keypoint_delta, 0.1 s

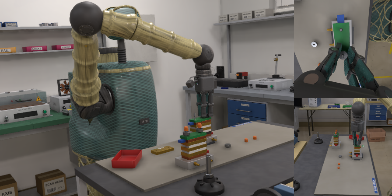R 221 277 1370, 0 100 0, -24 0 97, 18. Camera 410, -1 15 99, 100 6 0

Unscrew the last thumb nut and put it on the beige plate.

R501500501503501524494500480
